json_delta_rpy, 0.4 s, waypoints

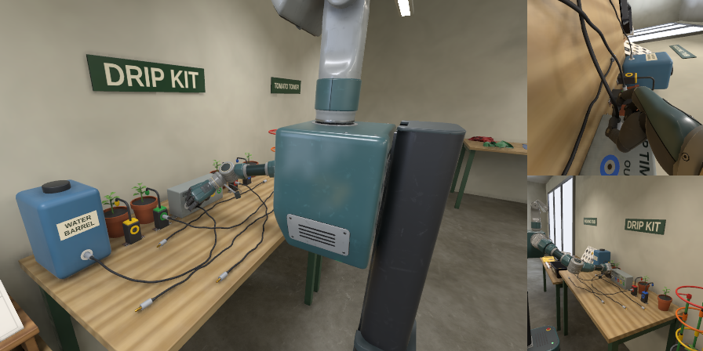R 672 -217 45, 66 13 -74, -8 99 10, 0, tips 22 38 105, 22 52 105, 7 45 63, -10 43 56, -22 42 51. Base. Camera -75 457 513, 48 -82 -31, -86 -51 2

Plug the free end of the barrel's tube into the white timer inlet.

{"arm": {"position": {"x": 13.8, "y": -2.2, "z": 7.2}, "rotation": {"roll": 4.0, "pitch": 0.0, "yaw": -0.9}, "thumb": {"thumb_x": -3.2, "thumb_y": 6.4, "thumb_z": -2.8}, "index": {"index_x": -1.9, "index_y": -5.4, "index_z": -0.8}, "middle": {"middle_x": 0.0, "middle_y": 0.0, "middle_z": -1.0}, "ring": {"ring_x": -0.1, "ring_y": 0.1, "ring_z": -0.1}, "little": {"little_x": 0.4, "little_y": 0.0, "little_z": 0.3}}, "base": {"forward": 0.1, "left": -0.1, "turn_left": 0.0}}
